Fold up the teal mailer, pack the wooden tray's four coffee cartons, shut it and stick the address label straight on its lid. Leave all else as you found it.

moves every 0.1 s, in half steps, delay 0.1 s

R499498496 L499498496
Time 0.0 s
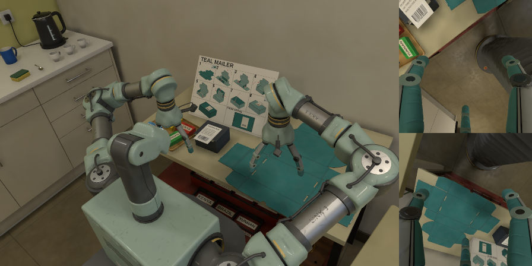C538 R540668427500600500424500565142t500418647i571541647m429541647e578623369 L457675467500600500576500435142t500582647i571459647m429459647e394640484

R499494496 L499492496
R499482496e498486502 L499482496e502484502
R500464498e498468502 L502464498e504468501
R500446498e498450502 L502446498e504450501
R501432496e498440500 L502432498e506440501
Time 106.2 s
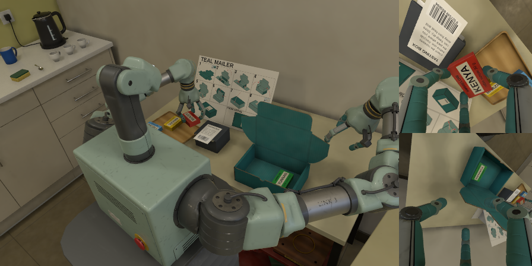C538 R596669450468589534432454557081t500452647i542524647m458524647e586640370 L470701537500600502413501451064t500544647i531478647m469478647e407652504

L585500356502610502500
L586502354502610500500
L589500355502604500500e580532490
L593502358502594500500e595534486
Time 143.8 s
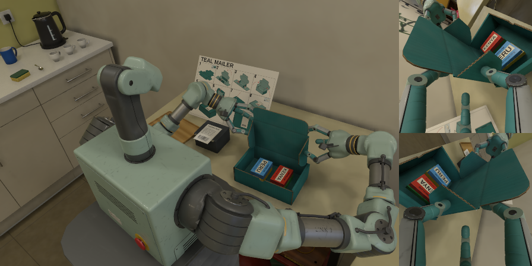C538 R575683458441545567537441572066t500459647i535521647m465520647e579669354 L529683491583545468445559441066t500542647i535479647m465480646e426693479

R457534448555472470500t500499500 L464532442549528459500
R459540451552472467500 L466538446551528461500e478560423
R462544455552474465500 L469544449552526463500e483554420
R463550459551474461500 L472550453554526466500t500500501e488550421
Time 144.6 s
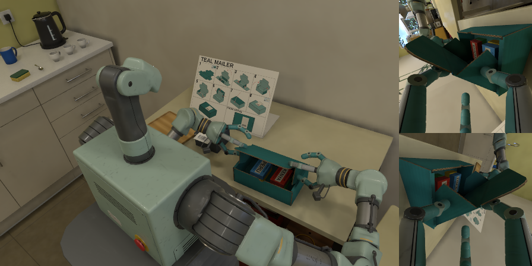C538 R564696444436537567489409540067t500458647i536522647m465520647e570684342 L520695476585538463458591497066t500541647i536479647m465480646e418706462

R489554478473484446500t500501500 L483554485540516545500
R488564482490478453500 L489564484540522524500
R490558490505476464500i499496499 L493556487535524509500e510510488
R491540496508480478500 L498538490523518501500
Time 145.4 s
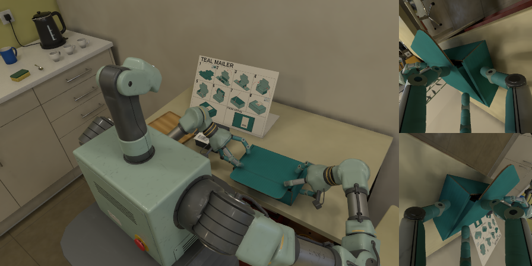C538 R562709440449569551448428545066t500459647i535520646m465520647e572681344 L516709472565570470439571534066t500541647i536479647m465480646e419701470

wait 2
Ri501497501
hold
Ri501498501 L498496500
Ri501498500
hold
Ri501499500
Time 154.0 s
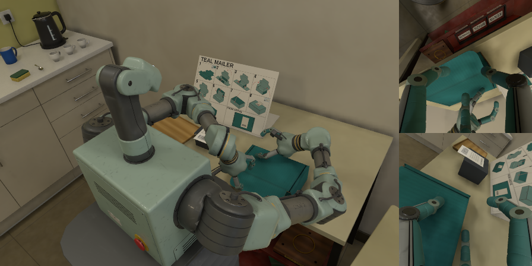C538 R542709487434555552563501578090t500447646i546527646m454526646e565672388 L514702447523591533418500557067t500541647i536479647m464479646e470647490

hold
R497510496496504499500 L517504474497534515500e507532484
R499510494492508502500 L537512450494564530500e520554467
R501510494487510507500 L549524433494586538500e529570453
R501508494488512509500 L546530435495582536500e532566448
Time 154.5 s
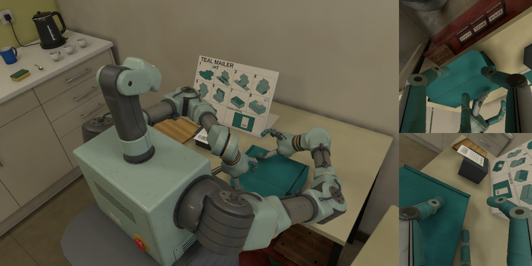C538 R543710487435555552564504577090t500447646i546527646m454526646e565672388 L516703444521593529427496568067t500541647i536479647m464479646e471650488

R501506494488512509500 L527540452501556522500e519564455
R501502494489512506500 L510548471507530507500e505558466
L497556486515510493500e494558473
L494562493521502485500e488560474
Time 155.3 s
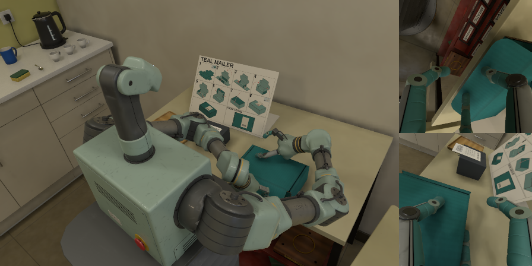C538 R543711486435556552569514571090t500447647i546527646m454526646e566672386 L522720435524591534457479588066t500541647i536479647m464480646e474669476

L502550510520500486500m500499501
L502542512514500489500
L503530514t500500501
Rm499499501 L502512510503500495500t500501501
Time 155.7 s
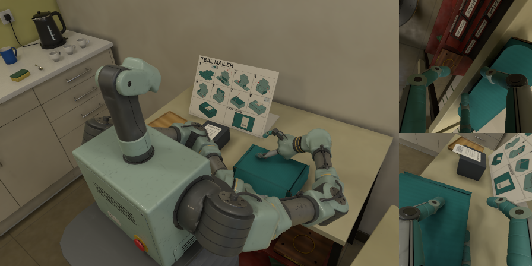C538 R543711486435556552569514571090t500447647i546527646m455527646e565672387 L523728435532583545455472585065t500540646i536479647m466479647e472676471

Lm497502500
hold
Lm496502500
Lm496503500
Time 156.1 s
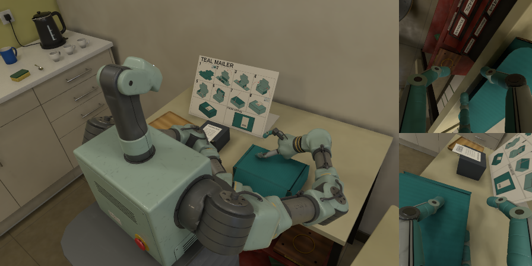C538 R543711486435555552569514571091t500447647i546527646m453527647e565672387 L523730436534582546455471584065t500541647i536479647m467478646e471678471

R498498502493506504500 L501486504
R504496507482516514500 L504468507m496503501
R507494515472526522500m501498499 L506448509498496500500m495503501
R510494518465532528500 L509434512t500500499
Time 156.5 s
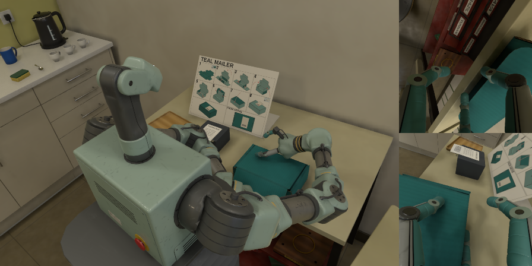C538 R544711487435556551571521568091t500447647i546527646m454527647e565671388 L523728436534582546455471585065t500541647i536479647m466478647e472677471

R510494516464532526500 L507428515494502501500m494504500e521434532
R507496515470528523500 L508426519492510500500e505434546
R506496511477522517500m499498500 L504428522485520497500
R504496507482518514500 L505434524480524492500m495503500
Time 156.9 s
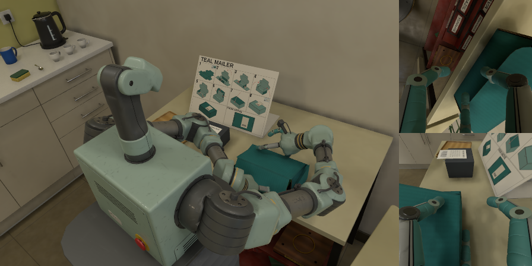C538 R546711490435555552575542550090t500447647i546527646m455527646e565669392 L525718438535584542458474587066t500541646i536479647m464480647e475668475

R501496506486514509500m498498500 L508442527470518484500t500501501
R499496504487512507500 L515450532460506474500t500501501
Rm498498501 L521456532452494465500m499500500
R498494500495506503500 L523460534448482464500m499499500
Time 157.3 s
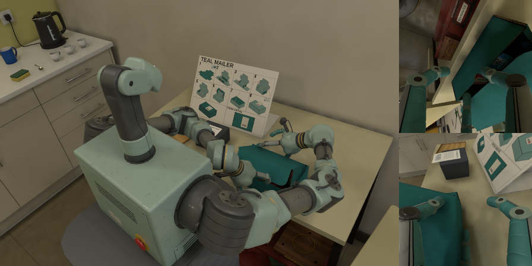C538 R547711491435556551576550542090t500447647i546527646m455527646e564667394 L527709441545586524464493593067t500541647i536479647m462481647e465667484

L520468529453474471500
Rm499497500 L519476521465468487500m498501500
L513486514477472497500
L510490508m497503500
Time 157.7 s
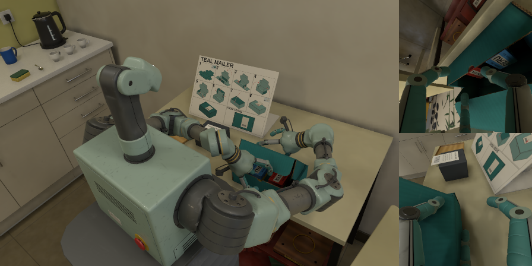C538 R547710492435555552576552540091t500447647i546527646m454526647e564667394 L530705445555583510453521586067t500541647i536479647m465478647e452671489

Lm496504500
hold
Lm495504501
Lm495505501
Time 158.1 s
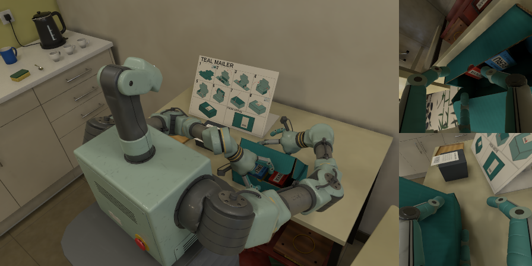C538 R547710492435555552576552539091t500447647i546527646m454526647e564667394 L531705445554584510449524582066t500541647i536479647m466478646e453671489

Rt500501500 L498494502501496504500
R497500495m500499500 L498494498506490521500
R495500495502498498500 L497494495513484544500m495504500
R494500493503498495500 L496494489522482565500
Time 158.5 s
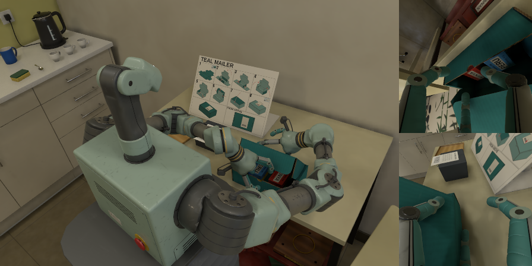C538 R547710492435555552576552540090t500447647i546527646m454526647e564667394 L531705445549586512445519582066t500541647i536479647m464480647e455669489

R493500493m499500499 L498494488528482576500
R493498493503500495500 L498496490537488578500
R493498495504498497500 L499496494540494577500m498500500
R493498495 L500496498539502572500e614416401
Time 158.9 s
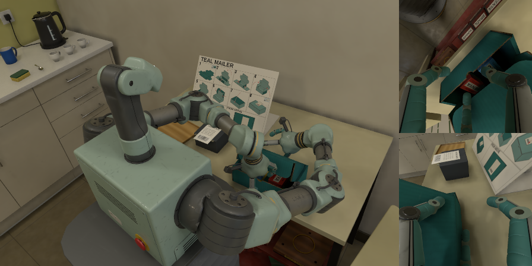C538 R546710491435556552576549542089t500447647i546527646m455527646e564667393 L529706444510595530439482577066t500541647i536479647m463483647e477650483

R493498495502500500500m498499500 L500496500534508565500m498499500
L501494506522520549500m498498500
Rm498499500 L500494510511534534500m498497500
R496498499500502500500m498499500 L497492517500546520500
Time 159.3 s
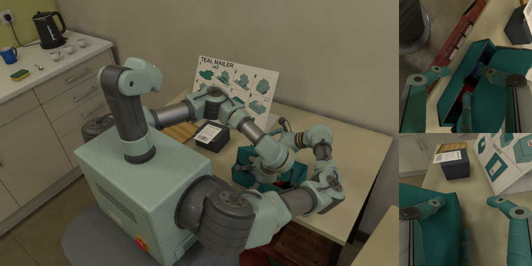C538 R546710491435556552576548543090t500447647i546527646m455527646e564668393 L529705444481585548459448575066t500541647i536479647m464482647e494637466

L496494519495550513500m498497500
Rm497499500 L497494515495538507500
Lm497498500
L500496502500508500500m499500500
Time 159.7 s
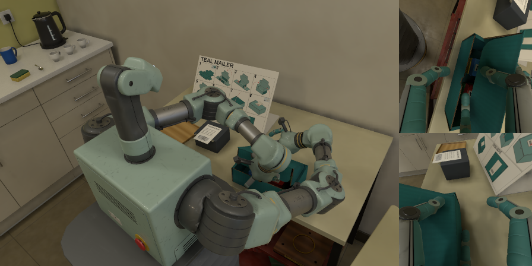C538 R546710491435556552576548543090t500447647i546527646m454527646e564668393 L529705447487586550480448583067t500541647i536479647m463479647e492639469

Lm501501500
Lm502501500
Rm499498501 Lt500501500
R493498497504498497500 L496500499496502491500
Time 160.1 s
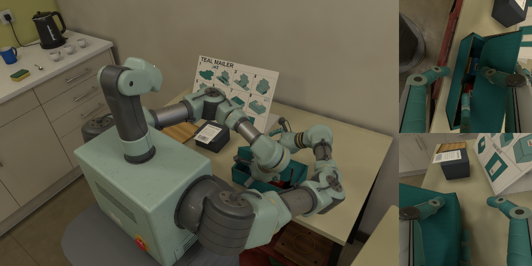C538 R546710491435556552576548543091t500447647i546527646m453527646e564668393 L529705447488586550481448583066t500540647i536479647m464479647e492640469

R491498494509494494500 L493508493488504474500
R487498488514488489500m500498500 L488514490481504455500
R487498486518484486500m501499500 L487520488478498443500
R487498484520482486500t500499500 L488520490481492439500t500502500
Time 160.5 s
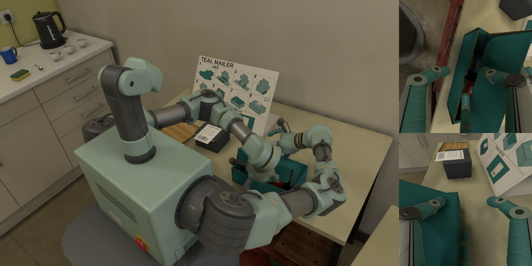C538 R545710490435556552576543549090t500448647i546527646m453526647e565668392 L529707446502589545476457587066t500540646i536479647m464480647e488644474

R489500484518484486500 L492518491484486442500e426590536
R491502486516486487500t500497500m501500499 L494514493490484453500
R494504489514488489500t500496500m501501499 L496510493499484467500t500504500
R494506493512488489500 L494504489508488480500
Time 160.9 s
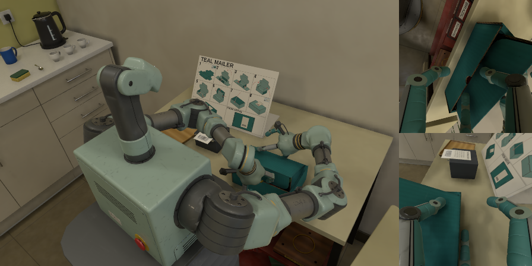C538 R544710489435555552574533558088t500450646i546527646m454525647e565670390 L528710444526589538459475588065t500539646i536479647m464480647e476657481

R495508495512488489500t500495500m500501500 L488498480510492490500t500505501
R493510495512488487500 L480488482505490493500
R493512495512488487500t500495500 L469480490494482493500
R491510498512488489500 L454472505482466490500
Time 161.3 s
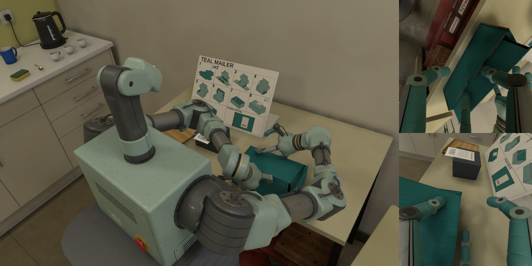C538 R543710489435555552572525565091t500447646i546527646m454526646e565671390 L526710442530585543452474584067t500543647i536479647m464480647e478656479

R492508500512490489500 L439466519470448486500t500499500e463464547
R494510499510490490500 L432462528466438485500t500497500e448464556
R493510497508492490500t500499500 L435464530466440485500
R495508497507494493500 L450472523475452489500
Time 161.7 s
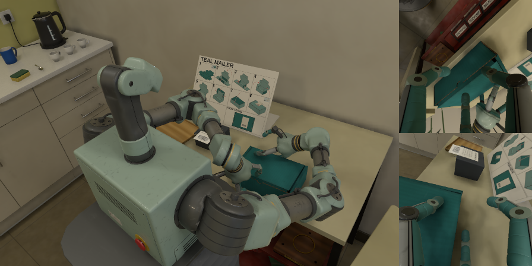C538 R542712489434555551569518570092t500445646i546527646m454527646e564672390 L517705445525589537429491570067t500542647i536479647m464480647e475650485

Rt500500501 L470484512484472493500
R497506496
Rt500501501
hold
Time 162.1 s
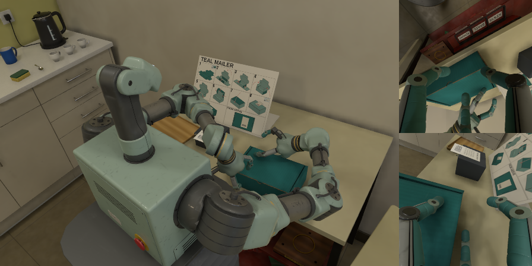C538 R542712489434555551568516571091t500446647i546527646m454527646e563672390 L512702447524591533418500558066t500541647i536479647m464480647e469646490

hold
Rt500501500
hold
hold
Rt500502500 Le502486502
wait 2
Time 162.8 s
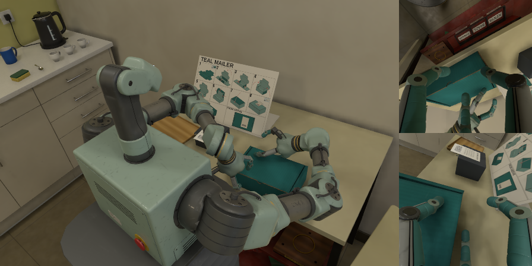C538 R542712489434555551568516571091t500446647i546527646m454527646e563672391 L512703447523592533418500558066t500541647i536479647m464480647e469646491

hold
hold
R500492500 L510486547478494492500t500497499i497502499m503502499
R502478500 L521474600456490483500t500489498i487508497m513508497
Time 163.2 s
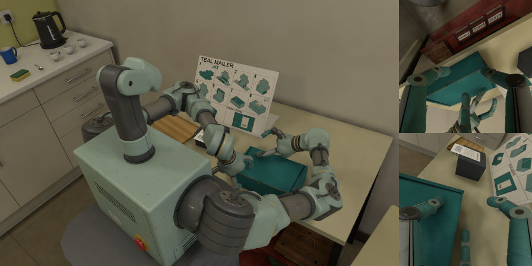C538 R542712489434555551568516571091t500446647i546527646m454527646e563672391 L512702447523592533418500558066t500541647i535479647m464480647e469644491

R504462501t500502499 L529464659433484471500t500496499i495503499m505503499
R505446503503498495500 L526460685425482462500t500488497i486508496m515508496
R509430494516482478500t500499500 L514460677428476456500t500504501i505497502m495497502
R517416482533464461500 L500466647435472454500
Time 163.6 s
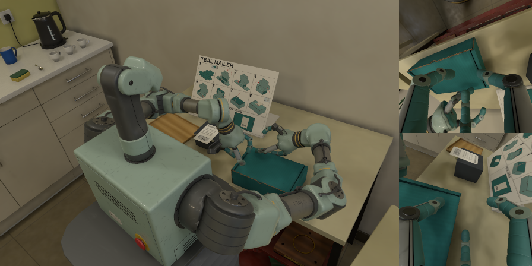C538 R543707489435556551568514572090t500448646i546527646m454527646e565670390 L518698470535594501416531544041t500530645i524486644m476486644e441655501

R525414474544452446500 L485476597456470456500
R529424472547448441500 L472488553475470460500
R529432472547448441500 L466496523488468464500
R528438470545446442500 L460500512495466464500
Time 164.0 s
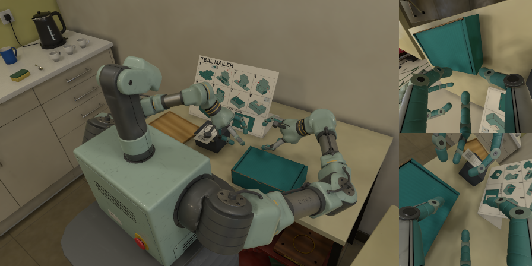C538 R547694486440563549546478586091t500447647i546527646m454527646e570664388 L516694486557581486421559519059t500538647i532481647m468481647e417662501

R538440466546448444500 L451502512497452458500e392560451
R550446457544450444500 L443502510502440451500e381578429
R571458449534464458500 L438500507505432446500
R592474440519480476500 L442498504508434449500
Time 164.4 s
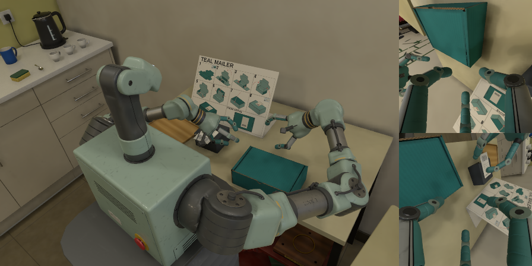C538 R554685480448570549508447584091t500447647i546527646m454527646e574660384 L509694489576565504436576498059t500538647i532481647m467481647e398671494

R619488433506498491500 L457496501506450462500
R640496428502506498500 L476498501
R654498427500512500500 L492498502502488491500
R657498429500514500500
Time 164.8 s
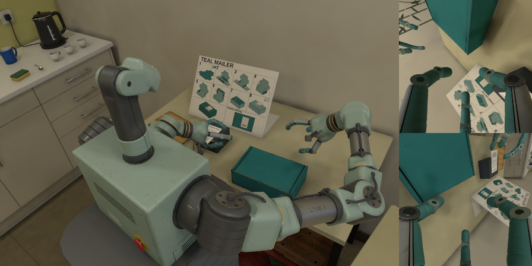C538 R574683470451571551501442581091t500447647i546527646m454527646e579657375 L502693490584548527455588485059t500538647i532481647m467481647e385684480

R642498436500514500500
R619496445500512500500
R578496461
R541498479
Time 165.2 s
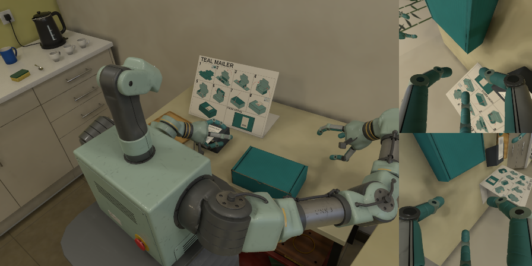C538 R597683459455570555508442581091t500447647i546527646m454527646e583652370 L502694491584547527455588485059t500538647i532481647m467481647e385684479

R512498491
hold
hold
B498501502
B491508510
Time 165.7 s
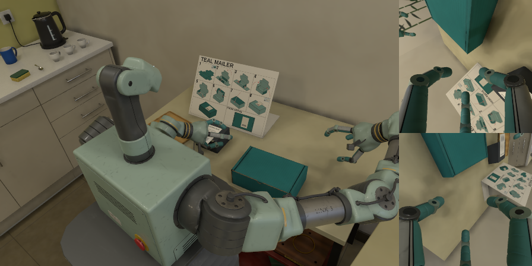C538 R600683458455570555508442581091t500447647i546527646m454527646e583651370 L502694491584547527455588485059t500538647i532481647m467481647e385684479

B478518523
B467527534
B462530539
R483486497 B465528536
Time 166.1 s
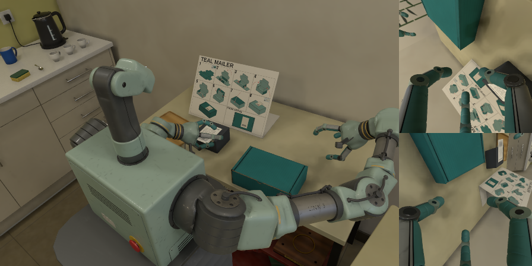C538 R588684464452570552504442581091t500447647i546527646m454527646e574651375 L488694492582548532455588483059t500538647i532481647m467481647e370684474

B474520526
B488509512
hold
hold
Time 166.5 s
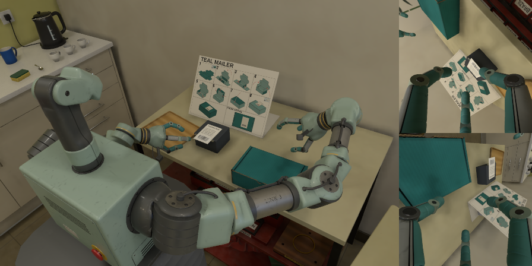C538 R562681471449571549497442581091t500447647i546527646m454527646e559650383 L461693491580546538458589480059t500538647i532481647m467481647e350685465

hold
hold
hold
hold
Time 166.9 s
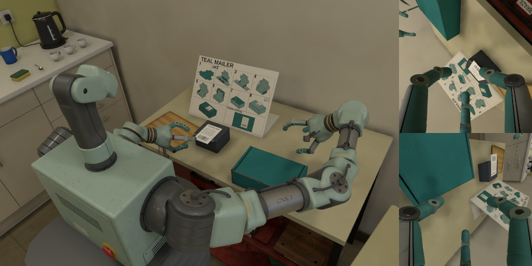C538 R567683472448570549498442581091t500447647i546527646m454527646e561651382 L466694492580547538457588479059t500538647i532481647m467481647e350684465

hold
hold
hold
hold
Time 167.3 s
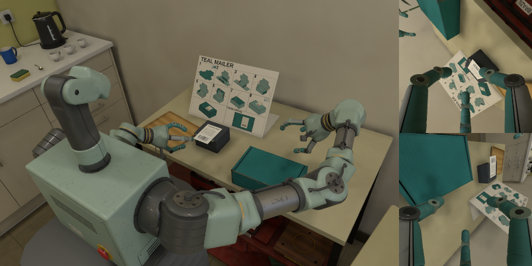C538 R566683472449571549498442581091t500447647i546527646m454527646e560651382 L464694492580547538458588479059t500538647i532481647m467481647e350684465

hold
L498500498502500498500t500499500i499501500m501501500
L503516505506498489500t500491500i492505500m509505500
L511538512513494475500t500488500i489506500m511506500
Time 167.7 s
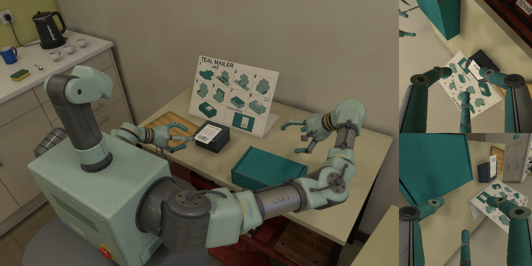C538 R566683472449571549498442581091t500447647i546527646m454527646e560651382 L465694492580547538458588480059t500537647i532481647m468481647e350685465

L516560519519492463500t500488500i489506500m511506500
L517572523524490458500t500496499i494503498m506503498
L518572527523490463500t500486495i482510492m518510492
L523564530518492470500t500497499i496503498m505503498
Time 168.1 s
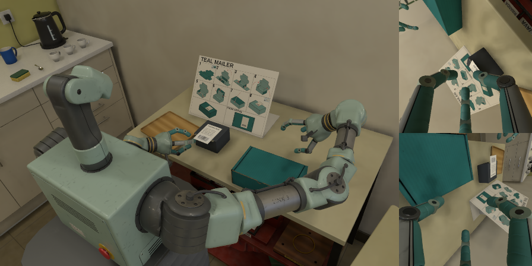C538 R566683472449571549498442581091t500447647i546527646m454527646e560651382 L467701495585530544474595486033t500525646i521488647m479488647e350695453

L529548541510496482500t500488495i486509493m515509493
L535534550506498491500t500504503i506496504m493496504
L535518550t500497499i496502499m504502499
L529508541t500507504i509495505m490494505
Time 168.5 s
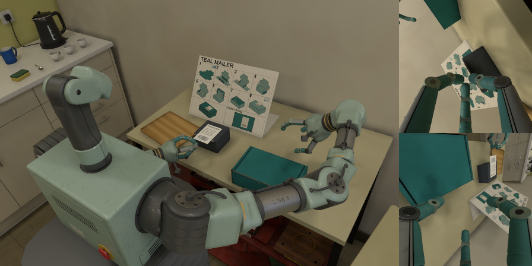C538 R566683471449571549498442581091t500447647i546527646m454527646e560651382 L472710501586514549487599493009t500515643i510494642m491495642e357703444

L521498530t500504502
L514496520m493496503
L508496511i503498501
hold
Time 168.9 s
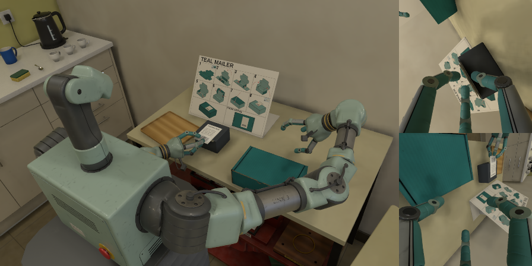C538 R566683472449571549498442581091t500447647i546527646m454527646e560651382 L476712508586514549488599494026t500521646i518490646m482489646e362703448

hold
hold
Lt500496500i496502500m504502500
Lt500495500m504503500
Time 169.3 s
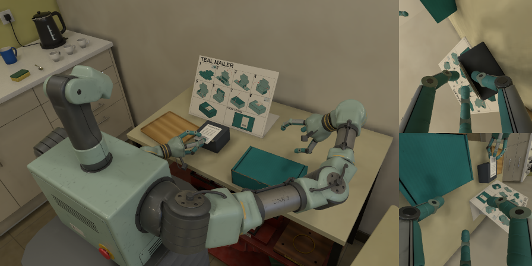C538 R566683472449571549498442581091t500447647i546527646m454527646e560651382 L477712508586514549488599494027t500522647i519489647m481489647e362703449

Lt500495500i496502500m505503500
Lt500495500i496503500m505503500
Lt500495500i496503500m505503500
Lt500495500i495503500m505503500
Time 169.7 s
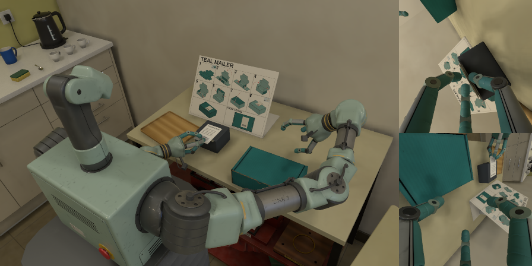C538 R566683472449571549498442581091t500447647i546527646m454527646e560651382 L477712508586514549488599494015t500515647i514492647m487492647e362703449

Lt500495500i495502500m505503500
Lt500495500i495502500m505503500
Lt500495500i495503500m505503500
Lt500499500i495503500m501501500
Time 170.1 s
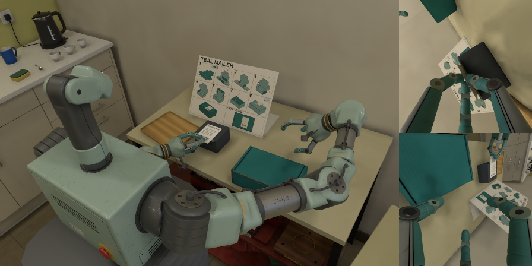C538 R566683472449571549498442581091t500447647i546527646m454527646e560651382 L477712508586514549488599494003t500509647i509494647m492495648e362703449

Lt500498499i498502499m503502498
Lt500493496i493505495m509506494
Lt500488493i488508491m515509490
Lt500485492i485510489m517510489
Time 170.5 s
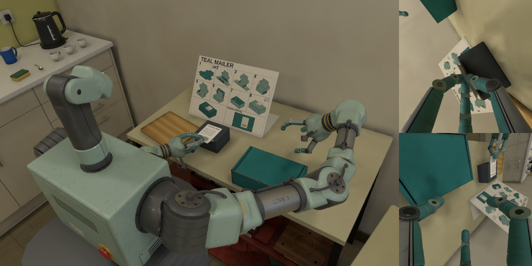C538 R566683472449571549498442581091t500447647i546527646m454527646e560651382 L477712508586514549488599494000t500508647i506496647m494496647e362703449

Lm516510489
Li485509489
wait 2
L498492498m516510489
L498484498
L498472498
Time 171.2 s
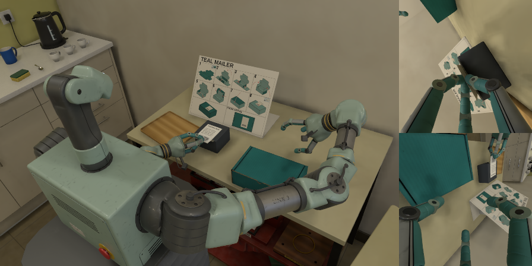C538 R566683472449571549498442581091t500447647i546527646m454527646e560651382 L477711508586514549488599493000t500507646i506496646m494496646e363703449

L498460498
L498446498
L495434497t500487493
L494420493
